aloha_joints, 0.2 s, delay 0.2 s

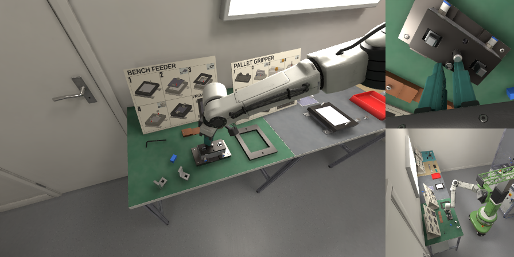R joints 45 95 -123 112 82 -58 28, 814 -26 71, 0 0 -100, -63 78 0, 14. Torso joints 520. Base. Head -22 50. Camera 513 167 576, 59 -23 -77, -37 -93 0
[0.788, 1.662, -2.139, 1.951, 1.437, -1.010, 0.492, 0.15, 0.520, 0.000, 0.000, 0.000, -0.377, 0.881]

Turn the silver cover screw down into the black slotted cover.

[0.784, 1.680, -2.145, 1.958, 1.450, -0.999, 0.373, 0.00, 0.516, 0.000, 0.000, 0.000, -0.379, 0.879]
